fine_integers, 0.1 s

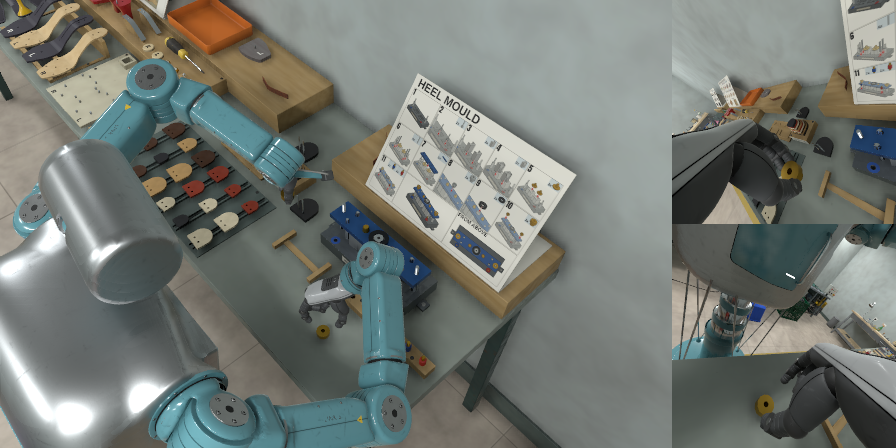R 406 -58 67, -7 -6 -100, -62 78 0, 31, tips 15 15 124, 15 79 125, 6 43 74. L 490 156 228, 0 0 -100, -50 -87 0, 21, tips 15 -28 124, 23 -65 125, 7 -64 125. Base. Camera 10 -560 1176, 41 48 -78, 75 -66 -1
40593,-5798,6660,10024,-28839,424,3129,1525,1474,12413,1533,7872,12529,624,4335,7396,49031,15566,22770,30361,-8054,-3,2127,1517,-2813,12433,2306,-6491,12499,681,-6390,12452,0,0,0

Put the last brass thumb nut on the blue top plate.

40498,-5812,5754,11814,-29004,134,3163,1538,1449,12413,1536,7892,12531,626,4360,7379,49016,15574,22780,30364,-8052,0,625,1659,-4170,12053,2177,-5588,12218,678,-6011,12298,1,0,0
